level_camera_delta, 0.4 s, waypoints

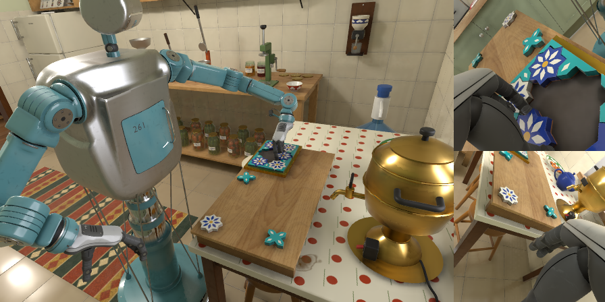R -289 498 411, 0 100 0, 88 0 48, 96, tips 15 -12 123, 21 106 124, 4 106 125. L 182 598 1018, 5 100 -3, 46 0 89, 31, tips 16 -15 124, 15 -77 125, 7 -45 63. Base. Camera 694, -4 48 87, 100 8 0

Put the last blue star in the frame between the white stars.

R500500500t500500500i500500500 L500500500500500500501t500501500i500499500m500500500 B500500500
